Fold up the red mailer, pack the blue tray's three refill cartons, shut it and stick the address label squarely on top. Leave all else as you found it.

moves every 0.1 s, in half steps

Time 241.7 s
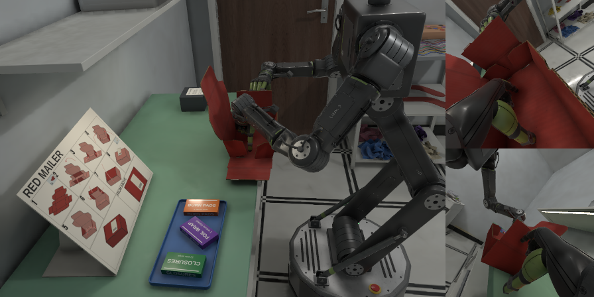C532 R526652580478569431478428434068t515488623i515598626m506544574r490540566l478539560e612635625 L510668535499600500494500400068t516510622i515398624m506456574r490459566l479461559e546631448

hold
hold
Ri500501500
R507500505500506500500i500499501e516496507
R521508522498518501500i500497501e551494504 L498514491
R533514535496528501500 L496514493
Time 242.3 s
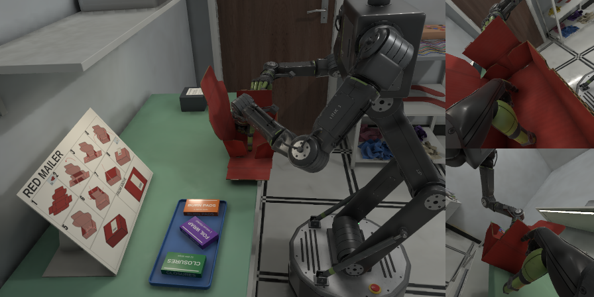C532 R528653583473569432475427436068t515488623i515599625m506544574r490540566l478539560e616634626 L510668535500600500494500400068t516510622i516398625m506456574r490459566l479461559e546631449

R538518539494532502500i500497501 L496514493
R535524536494532505500 L494514492
R533530532494532505500 L491514492
R532534528494532505500i500504499 L489514493
R530540527492532506500i500508498 L489514493i498511502
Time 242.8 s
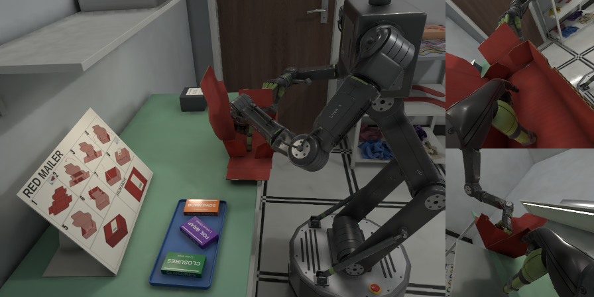C532 R536659592454564439462423449067t515488623i515596626m506544574r490540566l478539560e636636617 L509668535500600500493500400068t517510622i517399625m506456574r490459566l479461559e545631449

R527538522492528506500i500508498 Lt498498500
R521534516495520504500 Li498509502
R512522508497512503500i500502499 L496516493
R503510503498506501500
L498508494
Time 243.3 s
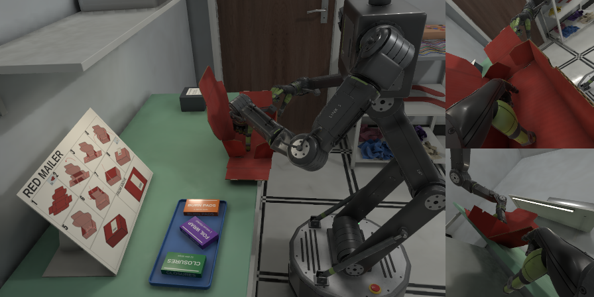C532 R541667597439558446456419461071t515488623i515604624m506544574r490540566l478539560e643638606 L509668535500600501494501400066t516509622i515400625m506456574r490459566l479461559e545631449

Ri500503499 L496490498497498500500
L495456497500498500500t499500501
R500498497 L497410490t500503501
L498386473502494496500t500504500i501490498
L496388449507482484500i501487497
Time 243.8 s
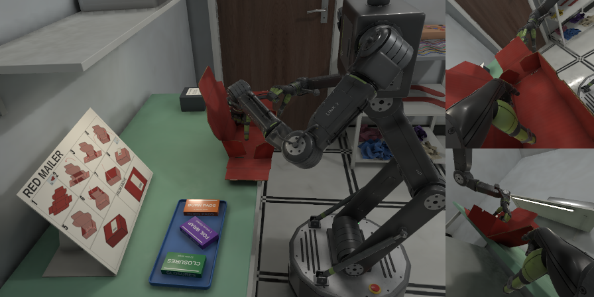C532 R541667597439559446456419461071t515488623i515604624m506544574r490540566l478539560e643638607 L508656534500600501495501400064t515511623i514408627m506456574r490459566l479461559e541626447

L493408433512470474500t500501500i501489497
L490438430516462466500
L490468435517460462500
L491486442518460459500
L491496450519460458500
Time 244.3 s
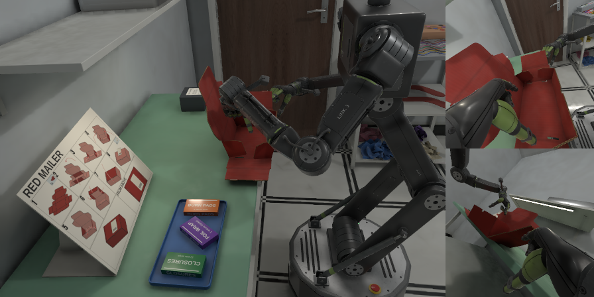C532 R541667597439559446456419461071t515488623i515604624m506544574r490540566l478539560e643638607 L506638517528594520531511405072t515512623i516395624m506456574r490459566l479461559e546624434

L491500455519462458500
L492502460518462459500
L491502465519462460500
L495502473522462461500
L499504480523462462500
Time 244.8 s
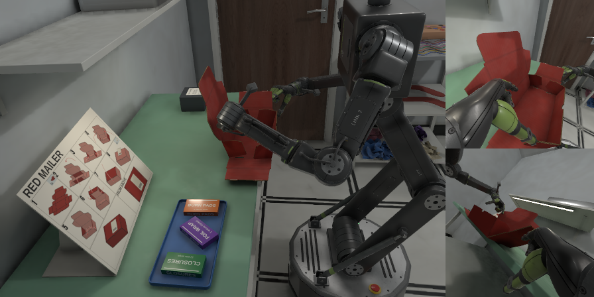C532 R541667597439559446456419461071t515488623i515604624m506544574r490540566l478539560e643638607 L504637508548572550566508425072t515512623i516395624m506456574r490459566l479461559e557628426

L500508487526462465500
L502512493528460468500
L503516497531460468500
L506522500531460471500
L507526505532460473500
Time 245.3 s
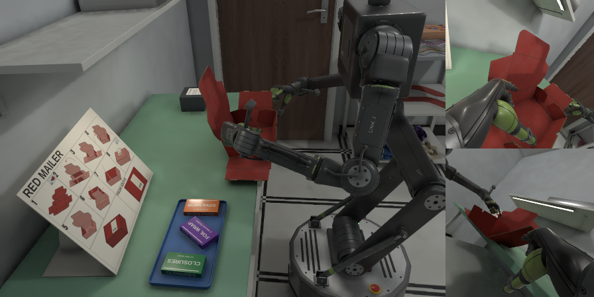C532 R541667597439559446456419461071t515488623i515604624m506544574r490540566l478539560e643638607 L504640508541540582589499455072t515512623i516395624m506456574r490459566l479461559e573635425

L508528509533458474500
L508528512530462477500
L506524513525470484500
L505518512519478489500
L502512509513484491500
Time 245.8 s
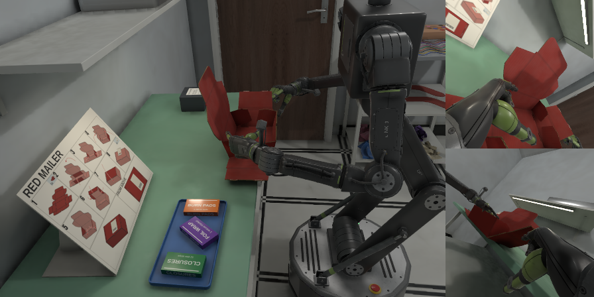C532 R541667597439559446456419461071t515488623i515604624m506544574r490540566l478539560e643638607 L505645511518511598598490483072t515512623i516395624m506456574r490459566l479461559e591643433

L502506506509490495500
hold
hold
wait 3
R500498500
R498498501
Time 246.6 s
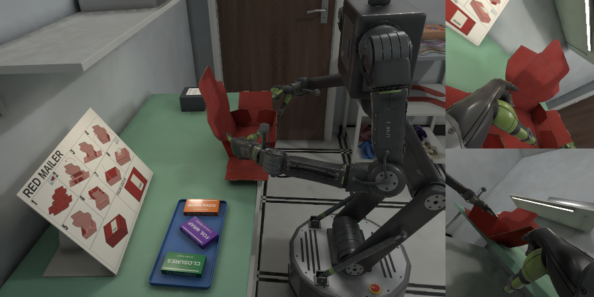C532 R541667597439559446456419461071t515488623i515604624m506544574r490540566l478539560e643638607 L505646512514507599598488487072t515512623i516395624m506456574r490459566l479461559e593644435

hold
hold
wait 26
Lt500504498
Lt499509496
hold
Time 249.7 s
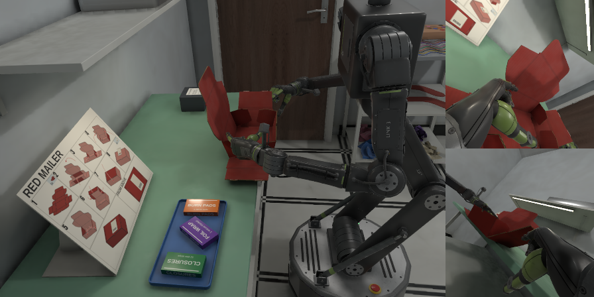C532 R541667597439559446456419461071t515488623i515604624m506544574r490540566l478539560e643638607 L505646512514507599598488487078t515518620i516395624m506456574r490459566l479461559e593644435

Lt499505498
hold
hold
hold
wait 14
L505506496
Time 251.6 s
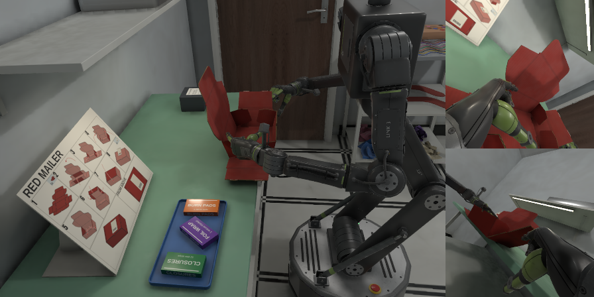C532 R541667597439559446456419461071t515488623i515604624m506544574r490540566l478539560e643638607 L505646512514507599598488487081t514521619i516395624m506456574r490459566l479461559e593644435

L510512494
L509516495500500497500
L503516497
L502514499
L502512499499500498500
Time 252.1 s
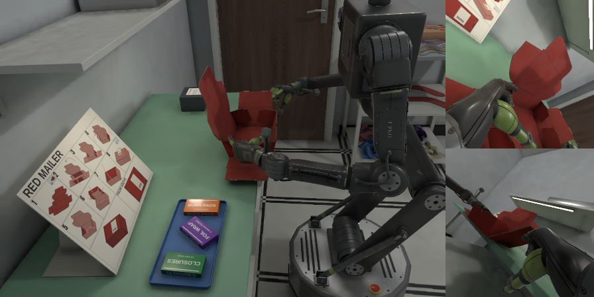C532 R541667597439559446456419461071t515488623i515604624m506544574r490540566l478539560e643638607 L506649511514507599598487487081t514521619i516395624m506456574r490459566l479461559e595645436

L504510499
L507510496500500500500
L506512498501500507500
L503516500502500514500
L501516502501500517500
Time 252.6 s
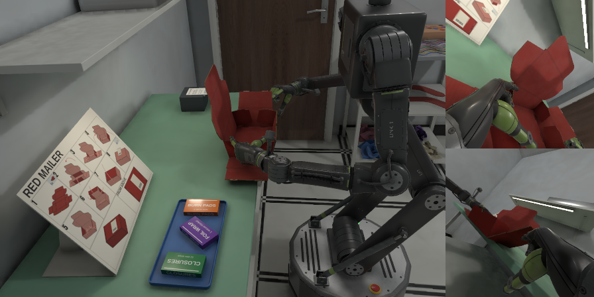C532 R541667597439559446456419461071t515488623i515604624m506544574r490540566l478539560e643638607 L508651511513507599599493487080t514521619i519395624m506456574r490459566l479461559e598646439

L500516500502500514500
L500516503502502512500
L501514507501502507500
L503514513500500503500t494499500
L504512515500500503500t492498501
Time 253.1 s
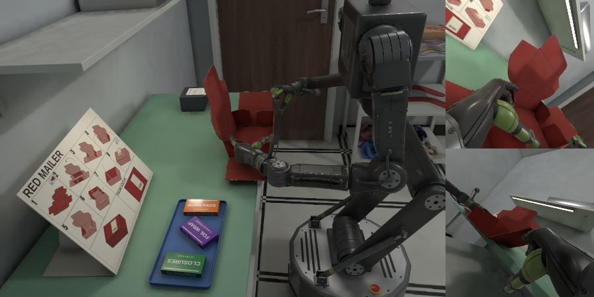C532 R541667597439559446456419461071t515488623i515604624m506544574r490540566l478539560e643638607 L508652512513507599599505487079t520520620i518395624m506456574r490459566l479461559e598648443

L503512516t491497501
L503512516t491498500
hold
hold
hold
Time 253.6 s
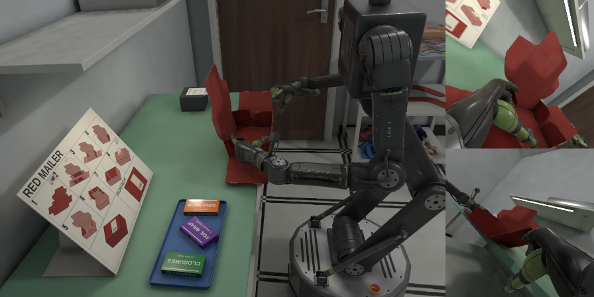C532 R541667597439559446456419461071t515488623i515604624m506544574r490540566l478539560e643638607 L508653515513508599599506487076t516516621i518394624m506456574r490459566l479461559e598648445

hold
hold
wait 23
R493484495502494499500
R485468492503488497500e489488533
R478462487503482495500e481486545
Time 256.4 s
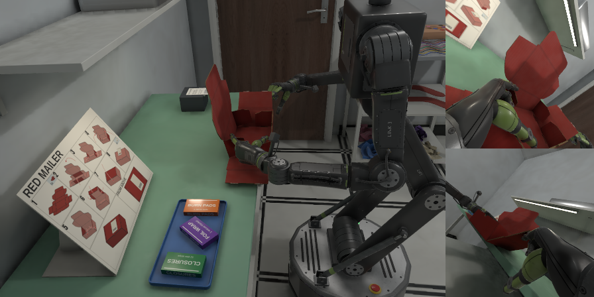C532 R540663596443560444458420457071t515488623i515604624m506544574r490540566l478539560e642637610 L508653515513508599599506487076t515516622i518394624m506456574r490459566l479461559e598648445

R474464482503478495500e469488547
R473468478506474495500
R471472475509472495500
R468478472509472495500
R468482472506474495500i500502499
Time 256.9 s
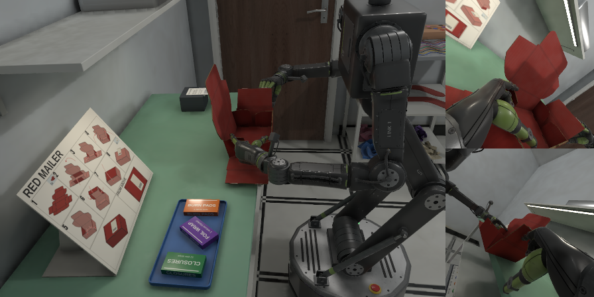C532 R533656589461566436466425443071t515488623i515604624m506544574r490540566l478539560e630634622 L508653515513508599599506487076t515516622i518394624m506456574r490459566l479461559e598648445

R470486471505476496500
R468488469506474498500i500503499
R467492468504474499500i500505498
R470496471504478499500i500505498
R480498480502486499500
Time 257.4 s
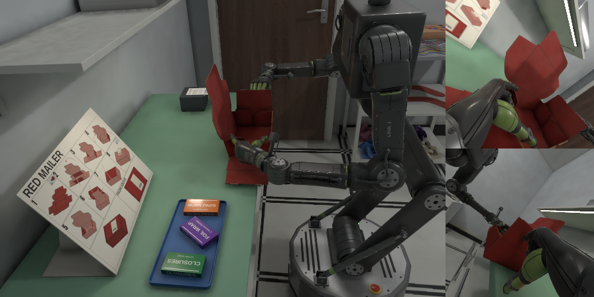C532 R526654582477569431479428434071t515487623i515604624m506544574r490540566l478539560e612635626 L508653515513508599599506487075t515516622i518395624m506456574r490459566l479461559e598648445

Ri500504498
R500498497i500505498
hold
hold
hold
L504512499500500494500
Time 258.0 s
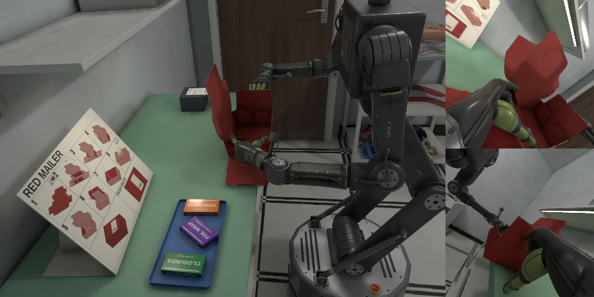C532 R525654582478569431479428434072t515487623i515606624m506544574r490540566l478539560e610635626 L508653515513508599599506487075t515516622i518395624m506456574r490459566l479461559e598648445

L504514499501500492500
L504516499499500490500t499507497
L504518499501498489500t501507497
L505520496501498489500t502504498
L505520496500500487500t502500500
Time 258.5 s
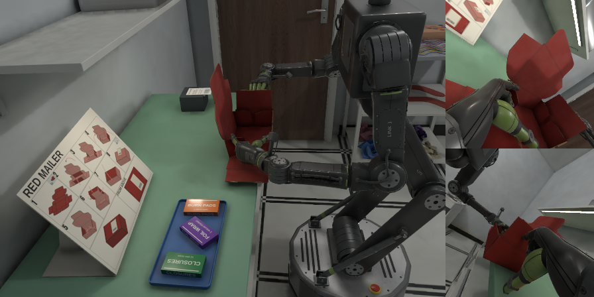C532 R525654582478569431479428434072t515487623i515606624m506544574r490540566l478539560e610635626 L509653515513507599599501487080t518521620i522396624m506456574r490459566l479461559e598648443

L503520497t501498501
hold
hold
Ri501500500
Rm500500504
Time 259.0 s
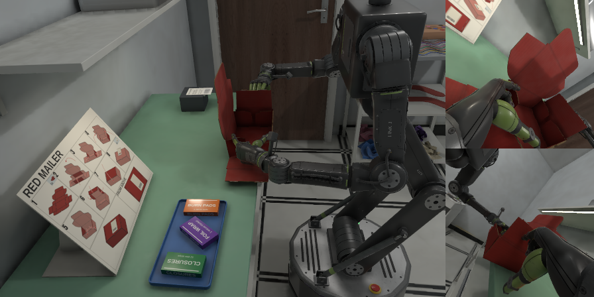C532 R526654582478569431479428434071t515487623i515604624m506544574r490540566l478539560e610635626 L509654516514508599599499486077t521518621i523397625m506456574r490459566l479461559e598647443

Ri503501500m499502521
Ri504502500m499522542
Ri504503499m500555543
Ri506502500m501552526
Rm501538507
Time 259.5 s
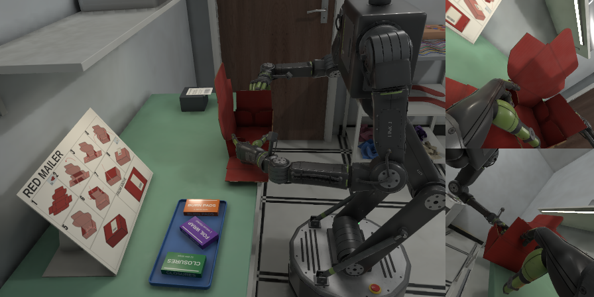C532 R526654582478569431479428434096t515487623i522606624m506595626r490540566l478539560e610635626 L509654516514508599599499486077t521518621i523397625m506456574r490459566l479461559e598647443

Rm501516500
Ri502500500
R497498497t500505501i501493501m500495499
R486486493500498500500t500512501i500485501m500489499
R477472488500496500500t500515501i500486501m500488500
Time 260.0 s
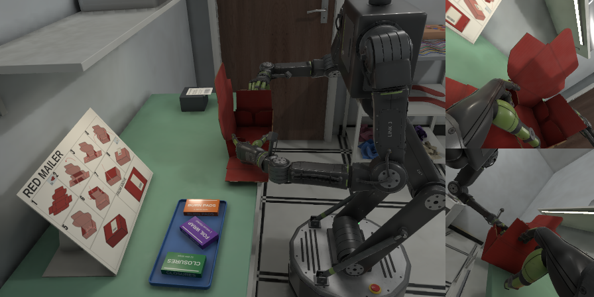C532 R525653581478569431479427434089t515494624i524596626m506599625r490540566l478539560e609635626 L509654516514508599599499486077t521518621i523396625m506456574r490459566l479461559e598647443

R472468482500496500500t500513500i500489500m500487500
R474472475498496501500t500513500i500489500m500487500
R480484464496498501500t500511500i500496500m500488500
R486496459t500510500i500498500m500497500r500500499
R492506460500500500500t501520498i499492499m500492499r500500497l501501498e492506491
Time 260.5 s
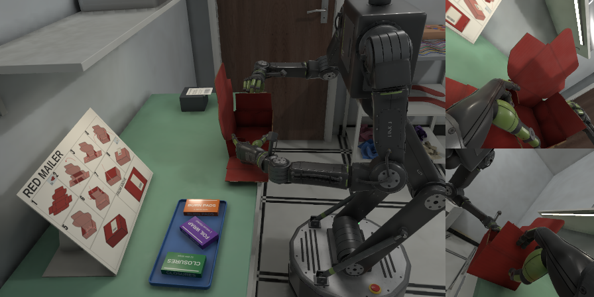C532 R519648573480567429482426435050t515516624i524580626m506582625r490540566l478539559e603636624 L509654516514508599599499486077t521518621i523397625m506456574r490459566l479461559e598647443

R492512462504500499500t502530494i499484498m500487497l501501497
R493518467509500498500t500495500i500501500m500499500r500500501l500500501
R494520468510500497500l500500502
R494520474510500497500i501511501
R494514481513500497500i501509501
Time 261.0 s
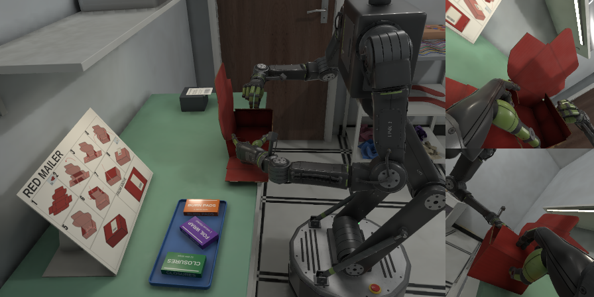C532 R518652566481573434480431430049t515515624i524579625m506579625r490540566l478539560e601636623 L509654516514508599599499486077t521518621i523397625m506456574r490459566l479461559e598647443

R497508487515500496500i501506500
R497504490515502496500i500502500
R496504493513502497500i500498500m500501501
R496502493513500497500i500496500
R496502493515500496500
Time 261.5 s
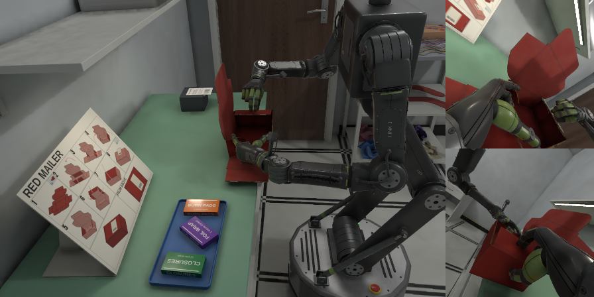C532 R518653565484581443478441422050t515514624i524580625m506578624r490540566l478539560e600635625 L509654516514508599599499486077t521518621i523397625m506456574r490459566l479461559e598647443

R496502493515500496500m501502501
R496502495515500496500m501502502
R496500495515500496500
R499502490519498494500
R500508484525498492500
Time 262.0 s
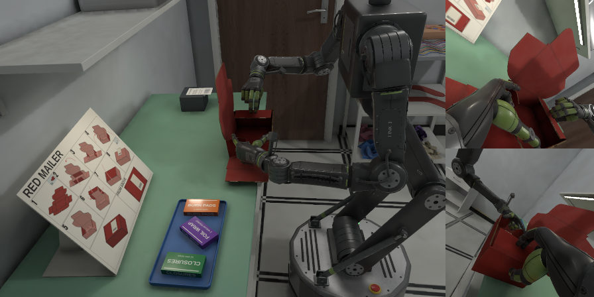C532 R518653564487589456476454414050t515514624i524579625m507580626r490540566l478539560e597632628 L509654516514508599599499486077t521518621i523397625m506456574r490459566l479461559e598647443

R500510482529498491500m500501500
R500510484529498491500m499501500
R498512488529496491500
R497514490529496491500
R497516490530496493500m500499500
